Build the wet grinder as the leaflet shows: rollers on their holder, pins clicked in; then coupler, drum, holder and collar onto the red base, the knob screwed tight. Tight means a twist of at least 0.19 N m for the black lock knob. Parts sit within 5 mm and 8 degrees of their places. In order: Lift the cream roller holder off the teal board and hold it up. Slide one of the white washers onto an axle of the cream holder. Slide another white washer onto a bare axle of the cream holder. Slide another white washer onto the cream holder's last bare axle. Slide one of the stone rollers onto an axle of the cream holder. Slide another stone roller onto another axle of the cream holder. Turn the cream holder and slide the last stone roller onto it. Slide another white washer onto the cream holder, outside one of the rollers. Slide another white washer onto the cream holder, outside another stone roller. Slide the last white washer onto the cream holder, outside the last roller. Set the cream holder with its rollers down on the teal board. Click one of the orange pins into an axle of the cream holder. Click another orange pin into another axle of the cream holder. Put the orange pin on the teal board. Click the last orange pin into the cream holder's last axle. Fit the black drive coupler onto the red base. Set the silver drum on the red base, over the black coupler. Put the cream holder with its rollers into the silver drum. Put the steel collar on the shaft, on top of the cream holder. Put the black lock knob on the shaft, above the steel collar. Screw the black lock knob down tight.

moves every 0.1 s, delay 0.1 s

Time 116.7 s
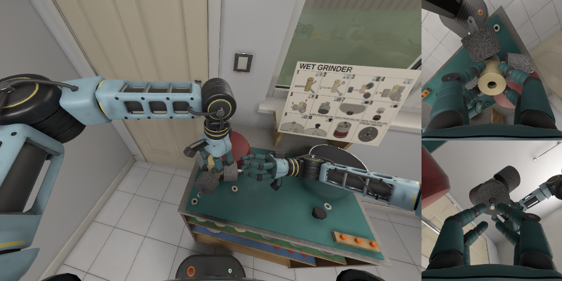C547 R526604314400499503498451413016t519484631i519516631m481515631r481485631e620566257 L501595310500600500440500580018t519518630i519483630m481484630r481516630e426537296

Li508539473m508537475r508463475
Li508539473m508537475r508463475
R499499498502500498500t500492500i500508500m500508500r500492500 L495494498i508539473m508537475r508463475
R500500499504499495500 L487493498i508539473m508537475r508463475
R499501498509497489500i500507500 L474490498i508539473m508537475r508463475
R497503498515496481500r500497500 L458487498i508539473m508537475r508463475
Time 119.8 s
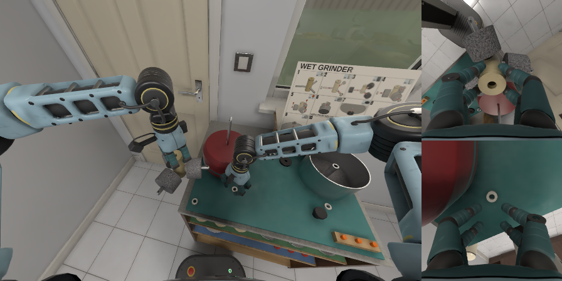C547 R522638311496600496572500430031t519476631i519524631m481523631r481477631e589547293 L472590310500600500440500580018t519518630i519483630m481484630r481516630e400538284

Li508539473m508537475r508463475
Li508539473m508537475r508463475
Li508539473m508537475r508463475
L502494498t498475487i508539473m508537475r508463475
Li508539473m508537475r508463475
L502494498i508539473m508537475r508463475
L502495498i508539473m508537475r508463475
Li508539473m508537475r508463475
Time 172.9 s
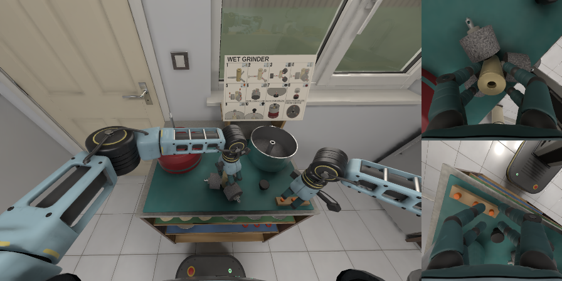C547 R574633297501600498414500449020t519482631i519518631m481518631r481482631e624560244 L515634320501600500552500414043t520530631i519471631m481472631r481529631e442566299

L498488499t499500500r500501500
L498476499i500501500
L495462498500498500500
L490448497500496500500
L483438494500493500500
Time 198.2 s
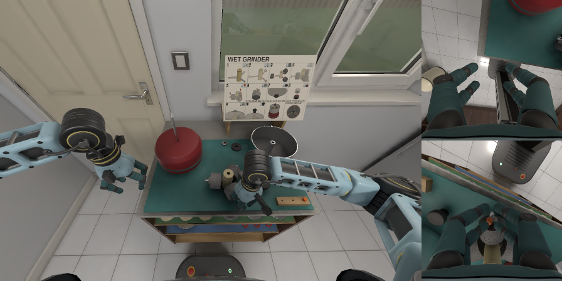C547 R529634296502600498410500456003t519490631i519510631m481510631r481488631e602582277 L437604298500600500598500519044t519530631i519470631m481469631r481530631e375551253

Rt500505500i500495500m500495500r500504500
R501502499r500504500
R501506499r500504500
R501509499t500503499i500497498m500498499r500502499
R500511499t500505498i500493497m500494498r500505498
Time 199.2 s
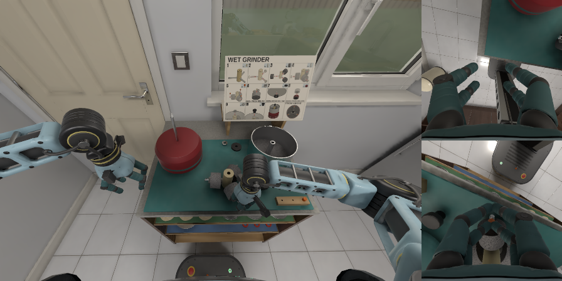C547 R529639296501600498410500455000t519495632i519507632m481505631r481492630e602584277 L437604298500600500598500519044t519530631i519470631m481469631r481530631e375551254

Rt500504498
hold
Ri500494497
Rt500503498
hold
R501505501
R501495500
R503484500498499499500i500495498
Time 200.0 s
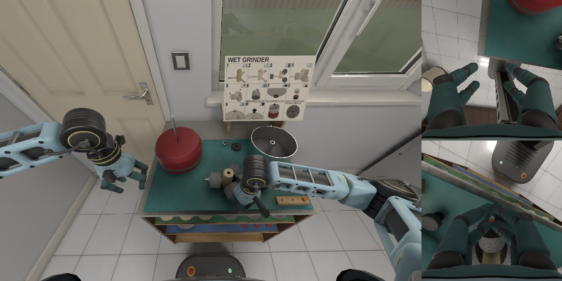C547 R529639296501600499411500455000t519495631i519507631m481505631r481492630e602584277 L437604298500600500598500519044t519530631i519470631m481469631r481530631e375551255

R511475502498494500500t500503499
R524471502499487500500t500502499i500496498m500496498r500504499
R544477503499477500500t500497499i500501499m500501499r500500499
R561485504499469500500t500489500i500509500m500509500r500493500
R574493506499462500500t500486500i500513500m500512500r500490500
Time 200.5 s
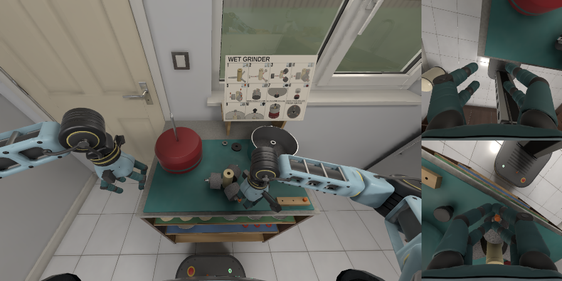C547 R538631297501600497419500441000t519493631i519508631m481506631r481492631e611576271 L437604298500600500598500519044t519530631i519470631m481469631r481530631e375551253

R580497507500458501500
R583500507500456500500t500494500i500507500m500507500r500494500
R584500507500455500500t500499500i500502500r500497500
R584500506500455500500
R582501506500456500500
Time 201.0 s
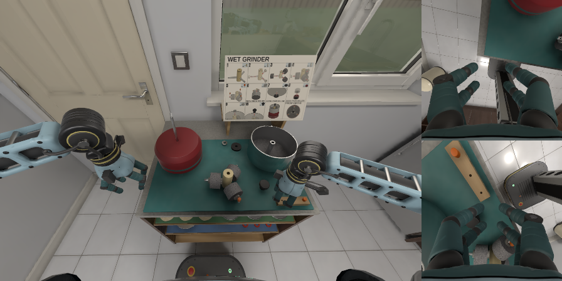C547 R566630300502600497459498409023t519480631i519519631m481517631r481483631e623564252 L437604298500600500598500519044t519530631i519470631m481469631r481530631e374551253

R577503506501459500500
R567506505501465499500
R549508503501474499500t500501500i500499500
R531508502500483499500
R516505500500491499500
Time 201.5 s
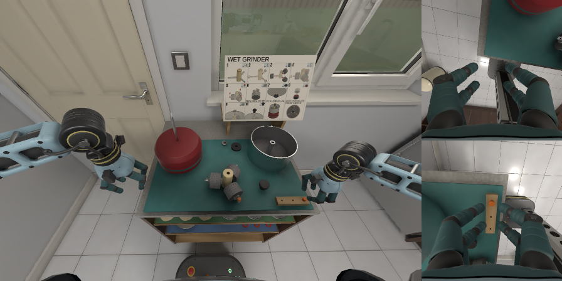C547 R595632303502600499511499401022t519481631i519519631m481518631r481482631e626555237 L437604298500600500598500519044t519530631i519470631m481469631r481530631e374551254

hold
hold
R500500499
hold
hold
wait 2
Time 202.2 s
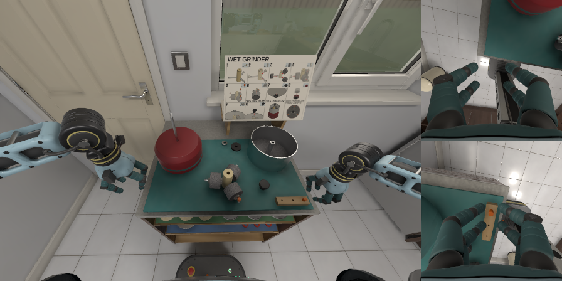C547 R599633303503600499518498402020t519482631i519518631m481518631r481482631e626554236 L437604298500600500598500519044t519530631i519470631m481469631r481530631e374551254

R498500500
hold
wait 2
R500505499
R499511499501499500500
R499519499
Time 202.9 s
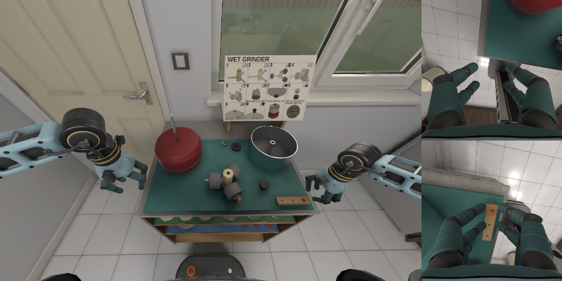C547 R599634303503600499518498402020t519482631i519518631m481518631r481482631e626555237 L437604298500600500598500519044t519530631i519470631m481469631r481530631e374551254

R499524499502499500500
R500525499
R500523499
R499518498
R499512499
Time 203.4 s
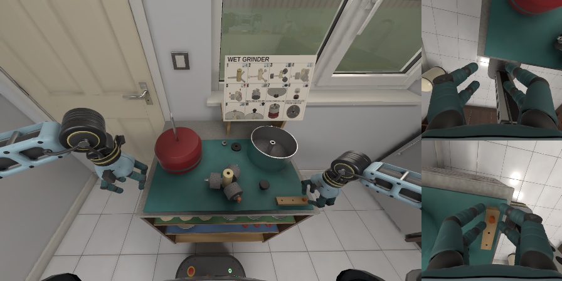C547 R599644303503600500519500402020t519482631i519518631m481518631r481482631e626557239 L437604298500600500598500519044t519530631i519470631m481469631r481530631e374551254

hold
R500503499
hold
R500500499t500505500i500495500m500496500r500504500
hold
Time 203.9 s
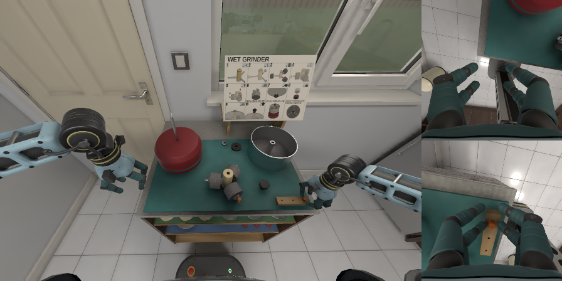C547 R599646303503600501519500402020t519482631i519518631m481518631r481482631e626558240 L437604298500600500598500519044t519530631i519470631m481469631r481530631e374551254

Rm500496500r500504500
Ri500497499m500497499r500503499
Rt500505498i500492497m500492497r500508497
Rt500501500i500498500m500498500r500502500
Rt500504499i500494498m500494498r500506498
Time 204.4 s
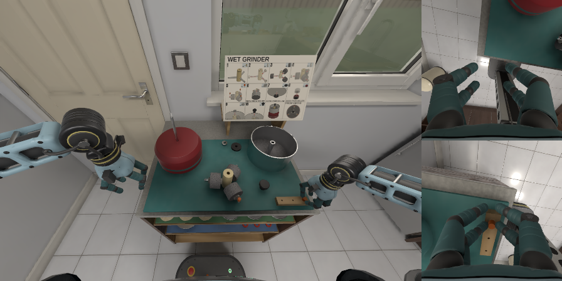C547 R599646303503600501519500402009t519487631i519512630m481514630r481487630e626558240 L437604298500600500598500519044t519530631i519470631m481469631r481530631e374551254

Rt500503499i500496499m500493498r500507498
Ri500495498m500492497r500508497
Rt500497501i500504502m500500501r500500501
Rm500500501r500500501
hold
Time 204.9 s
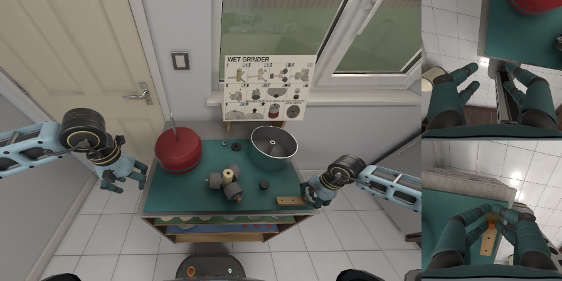C547 R599646303503600501519500402002t519490630i519508629m481513631r481487631e626558240 L437604298500600500598500519044t519530631i519470631m481469631r481530631e374551254

Ri500503501
R500496499r500501500
R499490499m500498500
R497479500
R494466503500498500500r500502499
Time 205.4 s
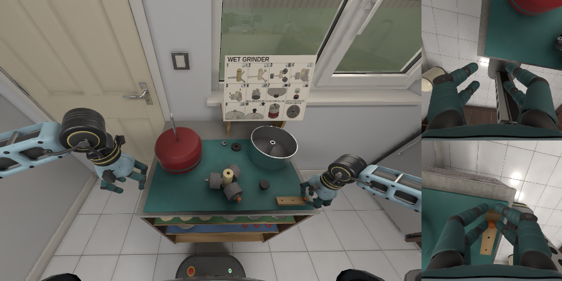C547 R599645303503600501519500402008t519488631i519512631m481514632r481486632e626558239 L437604298500600500598500519044t519530631i519470631m481469631r481530631e374551254

R485457509500495501500m500498499
R472453517500491501500r500503499
R459454524499487500500
R448456531499483500500m500497499e492519544
R441460536500480500500e486520555
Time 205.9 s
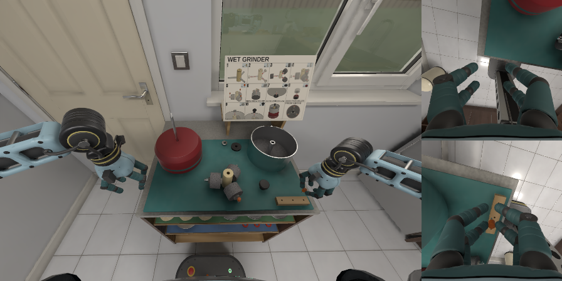C547 R591629308502600501527500404009t519488631i519512631m481513632r481487631e625557242 L437604298500600500598500519044t519530631i519470631m481469631r481530631e374551254

R436465540500478500500r500503499
R433471541500477500500
R431475542500476500500m500497498
R429481542500476500500
R428487542501476501500
